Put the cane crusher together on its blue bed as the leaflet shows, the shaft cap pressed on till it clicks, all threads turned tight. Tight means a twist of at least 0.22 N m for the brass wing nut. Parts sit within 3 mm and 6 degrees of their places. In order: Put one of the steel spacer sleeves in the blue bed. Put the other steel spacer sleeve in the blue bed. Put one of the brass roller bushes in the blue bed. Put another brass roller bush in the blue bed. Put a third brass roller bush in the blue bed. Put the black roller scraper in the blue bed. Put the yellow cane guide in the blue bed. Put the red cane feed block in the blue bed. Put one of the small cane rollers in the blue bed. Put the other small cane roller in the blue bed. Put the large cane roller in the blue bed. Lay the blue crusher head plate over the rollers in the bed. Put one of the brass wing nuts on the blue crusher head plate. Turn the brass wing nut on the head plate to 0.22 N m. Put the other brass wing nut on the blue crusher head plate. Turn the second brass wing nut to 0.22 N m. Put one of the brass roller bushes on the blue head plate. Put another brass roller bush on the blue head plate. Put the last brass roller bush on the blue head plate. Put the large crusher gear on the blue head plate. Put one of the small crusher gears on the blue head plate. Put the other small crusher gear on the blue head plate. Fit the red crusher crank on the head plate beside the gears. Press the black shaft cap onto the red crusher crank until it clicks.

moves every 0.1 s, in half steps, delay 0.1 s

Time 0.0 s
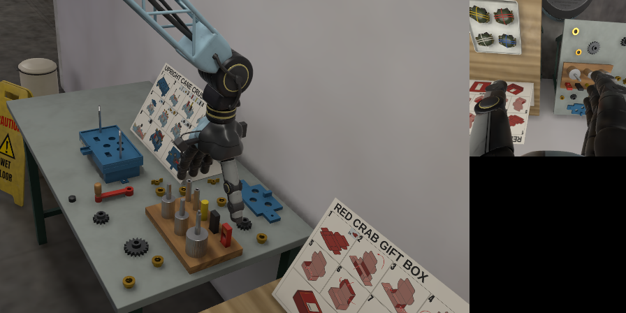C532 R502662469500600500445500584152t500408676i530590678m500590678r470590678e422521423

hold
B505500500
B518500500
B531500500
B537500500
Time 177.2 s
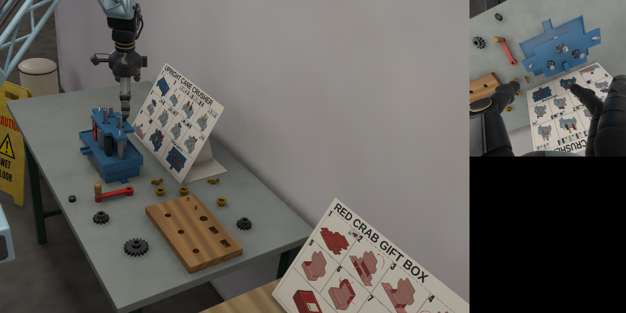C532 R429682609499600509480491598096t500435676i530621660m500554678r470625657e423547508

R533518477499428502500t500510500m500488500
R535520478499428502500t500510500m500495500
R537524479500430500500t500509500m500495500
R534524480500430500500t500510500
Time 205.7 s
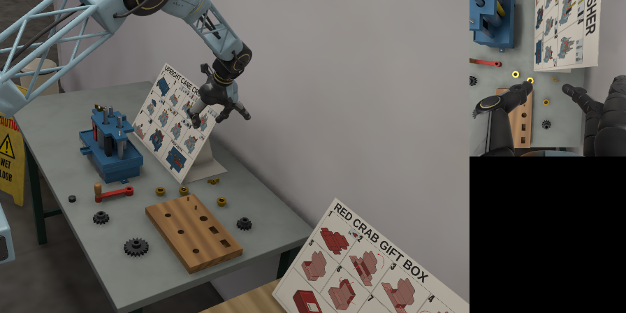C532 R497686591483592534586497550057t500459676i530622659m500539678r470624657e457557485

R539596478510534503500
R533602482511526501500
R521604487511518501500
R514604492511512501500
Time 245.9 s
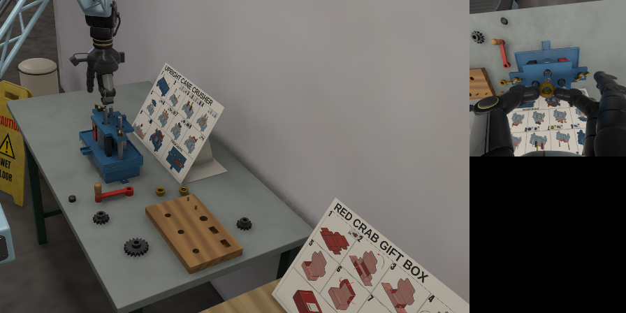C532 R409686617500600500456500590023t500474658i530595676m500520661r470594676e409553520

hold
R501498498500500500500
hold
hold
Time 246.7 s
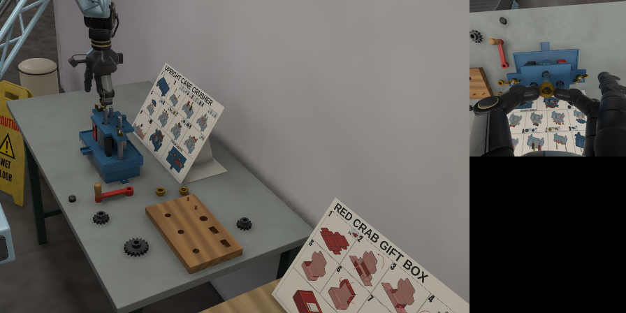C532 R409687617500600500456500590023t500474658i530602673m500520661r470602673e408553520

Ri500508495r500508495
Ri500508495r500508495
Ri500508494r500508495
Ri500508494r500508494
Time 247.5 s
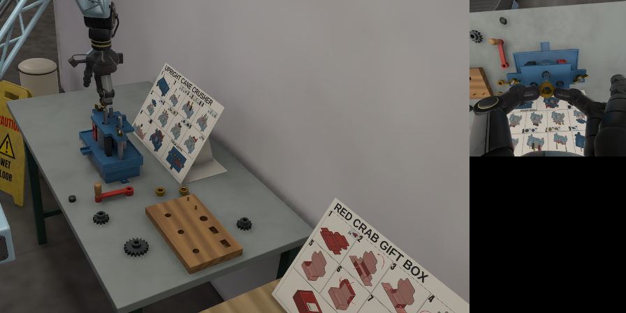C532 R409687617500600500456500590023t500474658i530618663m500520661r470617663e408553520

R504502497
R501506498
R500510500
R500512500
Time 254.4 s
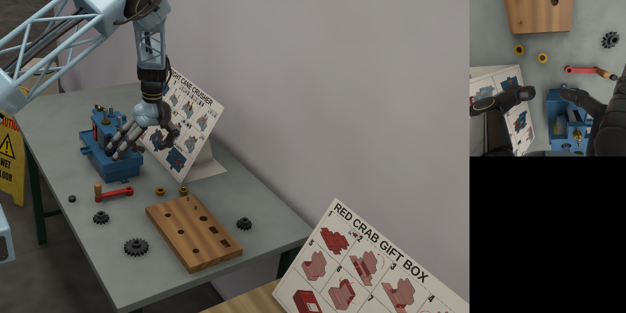C532 R454713583500600500413500450042t500466658i530624657m500532660r470625657e452563498

R534602471501464498500
R522596480501476498500
R514584487501486498500
R507562495501492498500
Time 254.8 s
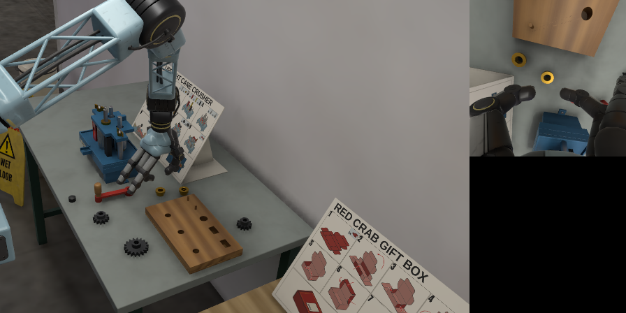C532 R460733578500600500427500432042t500466658i530624657m500532660r470625657e461577499

R504544497
R500520500
hold
hold
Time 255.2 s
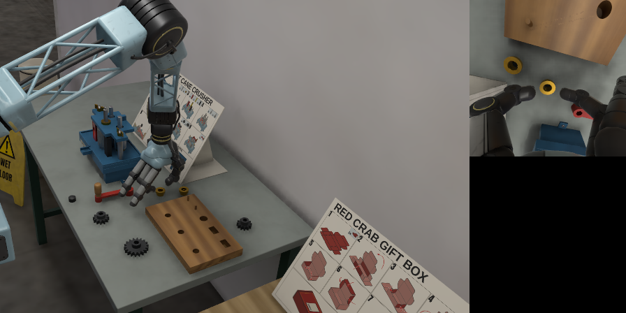C532 R461741577500600500429500430042t500466658i530624657m500532660r470625657e463584502

hold
R500500500
R500508500t500503500m500496500
R498520499499500502500t500503499i500499501m500496498r500499501
R496524500t500502500i500500499m500499500r500500501
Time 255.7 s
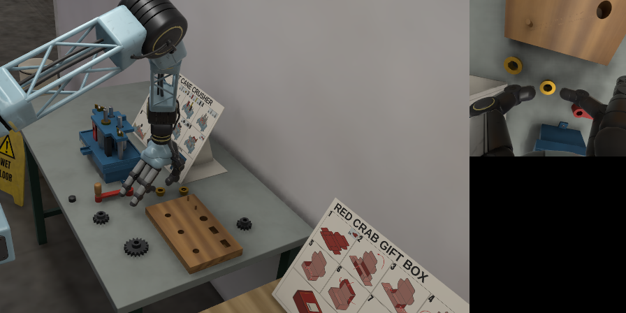C532 R461742577501600500429501430041t500467658i530624657m500531660r470625657e462584502

Rm500498500
R498502499t500504499i500497502m500493498r500496504
Rt500501500i500502499m500499500r500499500
Rt500502499i500500501m500497499r500500499
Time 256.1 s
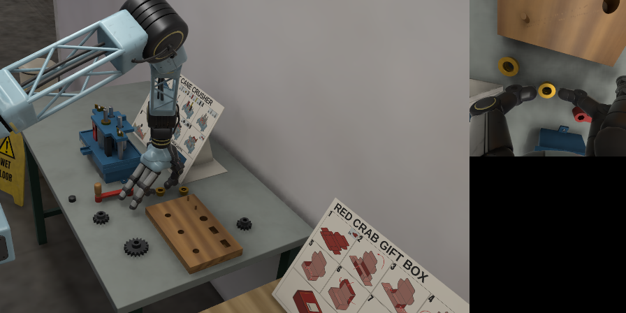C532 R460745577500600500429500430035t500469658i530623658m500527659r470624658e463586503

Rt500502501i500502499m500500502r500503497
R500498500500502500500t500505500m500495501
Rt500508500m500496501
Rt500504500m500495500
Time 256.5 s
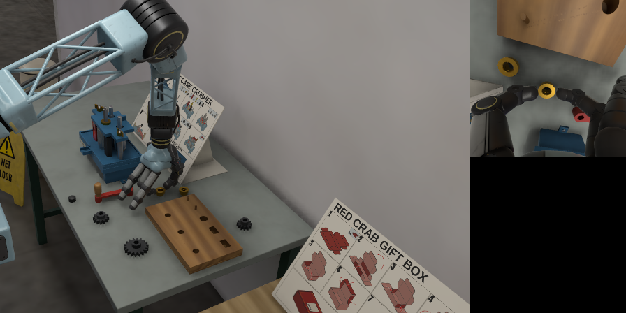C532 R460745577500600500428500430030t500472658i530624658m500525660r470625657e463586503

R501500498t500499500m500499500
Rt500500499i500499500m500494498r500497503
Ri500497502r500494505
Rt500503499i500497503r500493506
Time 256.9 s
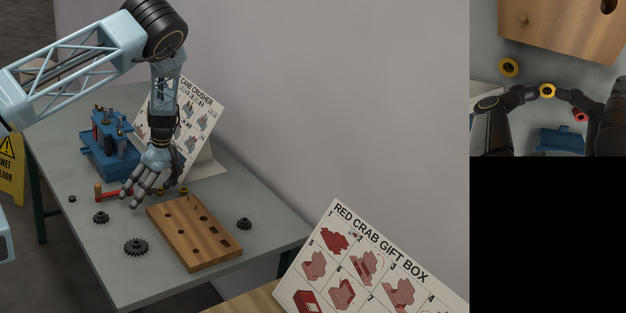C532 R460744577500600500428500430025t500474658i530623658m500522660r470625657e463586503

Ri500499501r500493505
Rr500494505
hold
Rr500497502
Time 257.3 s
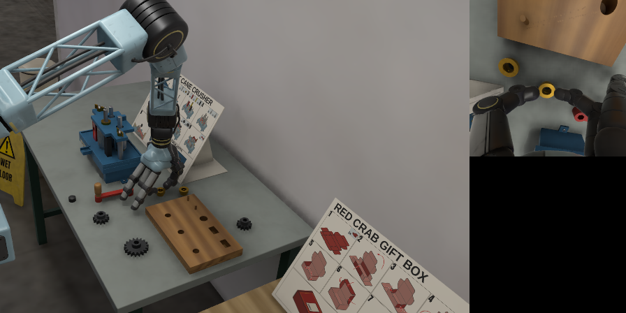C532 R460744577500600500428500430024t500474658i530618663m500521660r470617663e463586503

hold
R500494500
R500480500
R496456503
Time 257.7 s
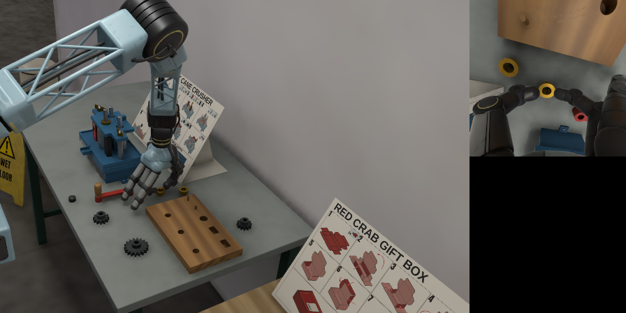C532 R460744577500600500428500430024t500474658i530619662m500521660r470613666e463586503

R493426508t500505498i500499501m500494498r500498501
R485406515i500498502m500493497r500497502
R475398525502502501500t500506498i500497502m500492497r500496503e483442477
R468400533t500506497i500497502m500491496r500496503e478448486
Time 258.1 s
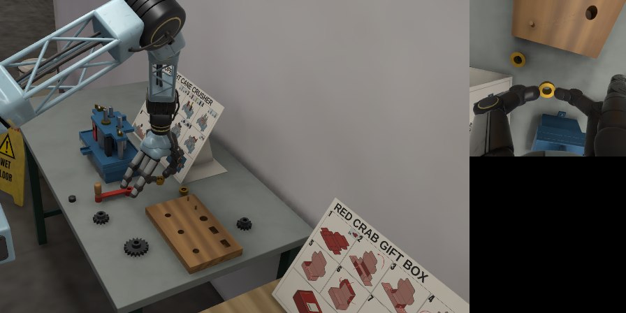C532 R459731579500600500428500430024t500474658i530618663m500521660r470612666e461577499

R461406542500502500500t500507497i500498501m500490496r500495504e472456496
R454412550m500489495r500495503e467464509
R447418555499504502500t500508496i500502499m500488494r500494503
R445424559i500502498m500487494
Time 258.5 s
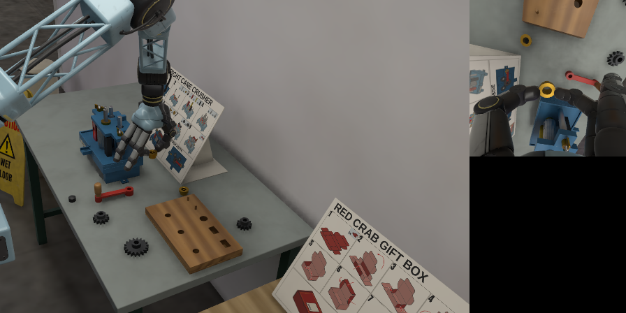C532 R451711587500600501427501431024t500474658i530609669m500521661r470607670e455567498

R441432561500504500500i500502499m500486494r500495503
R436438565t500509495i500499500m500486493r500495503
R434442571500504500500i500494503m500485492r500495503
R433450572500504500500i500495503r500495502
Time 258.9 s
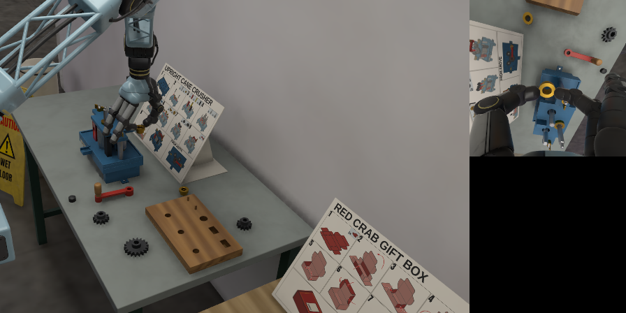C532 R439697599500600501425500433024t500474658i530611668m500521661r470601673e447563503

R429458575500504500500i500492504
R426466576i500492504r500497501
R425474578500504500500
R432492574i500493503
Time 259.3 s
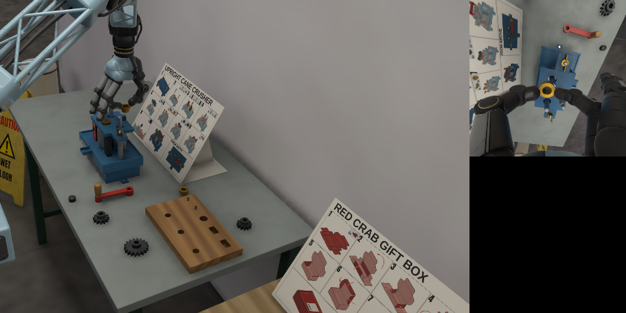C532 R425688615500600500424500435024t500474658i530602673m500521661r470596676e438564513

R439512565501504498500
R456526547
R474530527
R491524511502500501500
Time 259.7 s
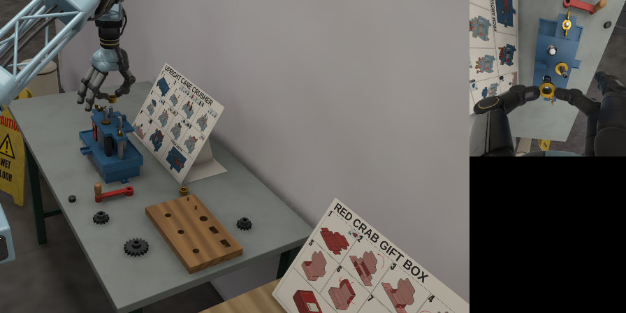C532 R412689628500600500422500437024t500474658i530595676m500521661r470595676e428571524

R499514502
hold
hold
hold
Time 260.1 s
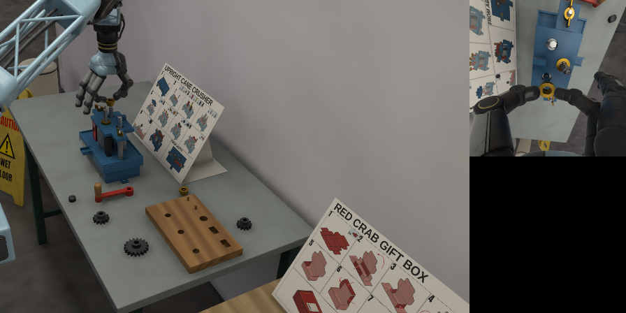C532 R411693629500600500422500437024t500474658i530595676m500521661r470595676e428574525

hold
hold
R501498498
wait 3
R502498501
R504500502
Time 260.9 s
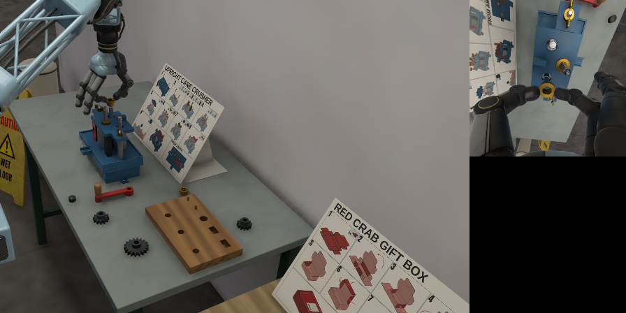C532 R411692629500600500422500437024t500474658i530595676m500521661r470595676e428573525

R504504502
R502506501
R500506500
R500504500
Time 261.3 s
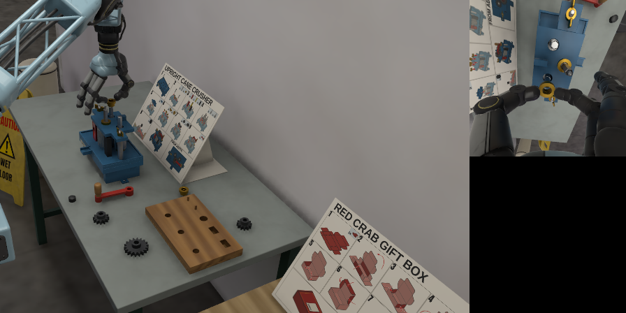C532 R411693629500600500422500437024t500474658i530595676m500521661r470595676e428574526

R500504500
R500504500
R498506499
R499510497
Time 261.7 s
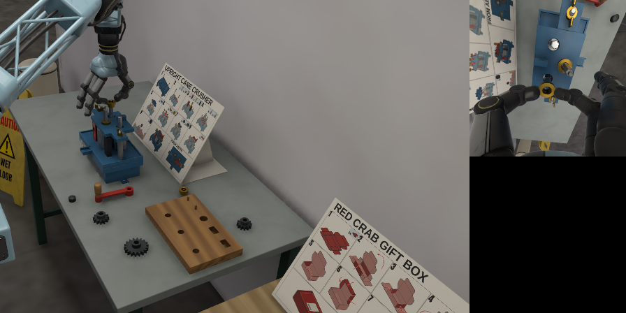C532 R411694630500600500422500437024t500474658i530595676m500521661r470595676e428575526

R501512498
R500512500
R500510500
R500510500
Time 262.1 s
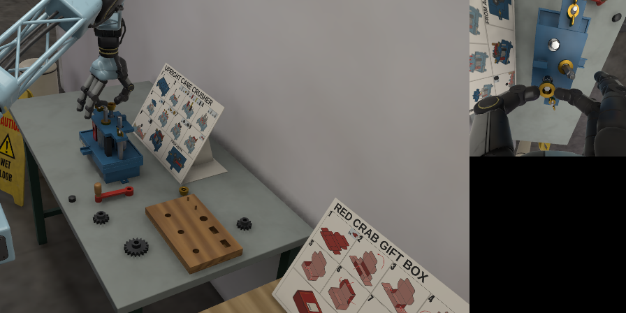C532 R411697629500600500422500437024t500474658i530595676m500521661r470595676e428576526

R501510498
R500510500
R498510499
R498510499
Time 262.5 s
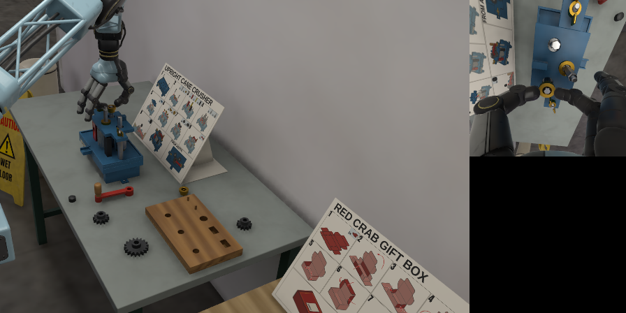C532 R411699630500600500422500437024t500474658i530595676m500521661r470595676e428577527

R501510498
R500510500
R500510500
R500510500
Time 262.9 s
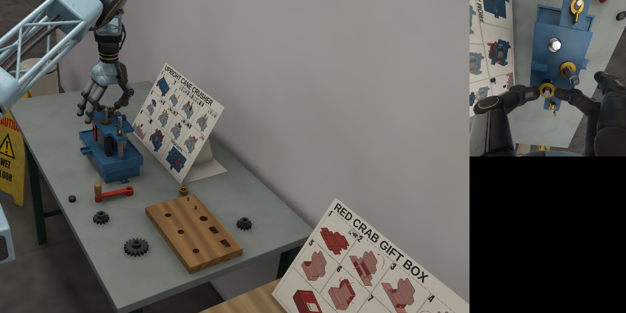C532 R411701629500600500422500437024t500474658i530595676m500521661r470595676e428578528

R501508498
R501506498
R500504500
R500504500
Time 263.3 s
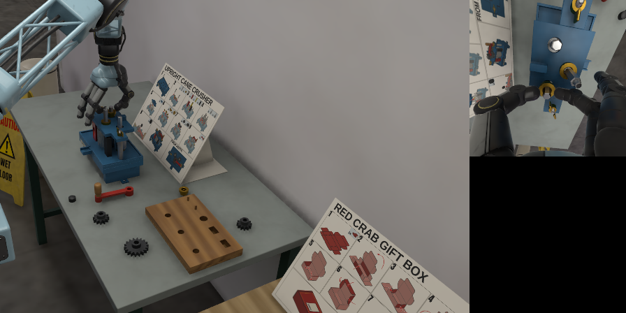C532 R411703629500600500422500437024t500474658i530595676m500521661r470595676e428579528

R500506500
R501508498
R501512498
R500514500
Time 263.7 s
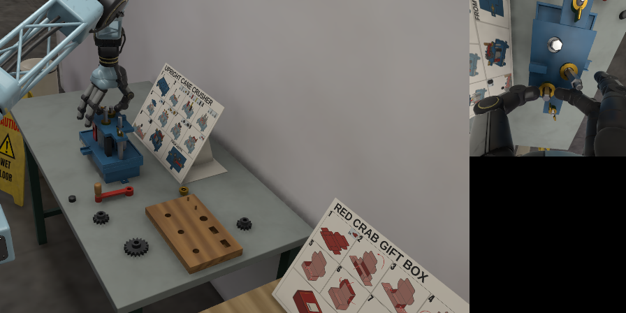C532 R411705629500600500422500437024t500474658i530595676m500521661r470595676e428580528

R500508500
hold
hold
Rt500505498m500492497
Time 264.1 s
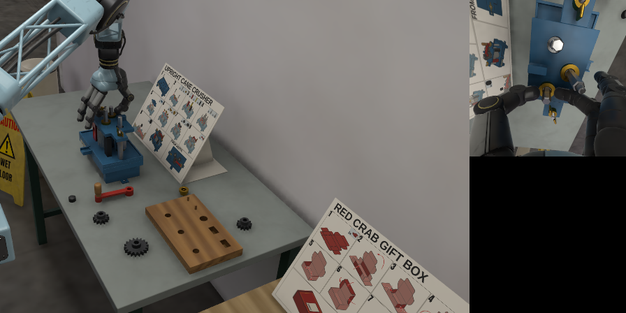C532 R411706629500600500422500437024t500474658i530595676m500521660r470595676e428581529

Rt500500499m500499500
Rt500499500m500501500
hold
Rt500498500m500502500
Rm500502500
R500498500t500495500i500505498m500506500r500505498
R500494500t500492500i500517491m500509500r500517491
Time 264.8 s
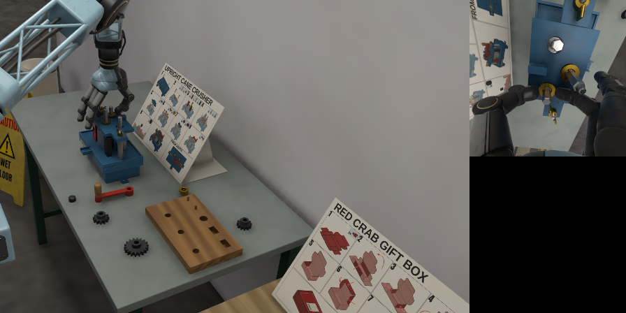C532 R411706629500600500422500437027t500472658i530595676m500523661r470595676e429581529

R500478500t500494500i500520489r500520489
R501458498i500519488r500518488
R509430491500504500500i500514489r500514490e506462476
R521412482500508500500i500509492r500510492e513450464
